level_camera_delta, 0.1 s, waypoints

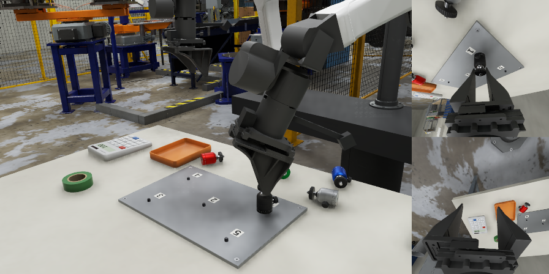R -26 173 1028, -6 100 -3, 46 0 -89, 75. L 91 298 556, -43 90 -3, 7 0 -100, 24. Camera 354, -2 34 94, 100 5 0

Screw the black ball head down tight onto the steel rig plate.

R500500500500499500500 L498500498500564501522
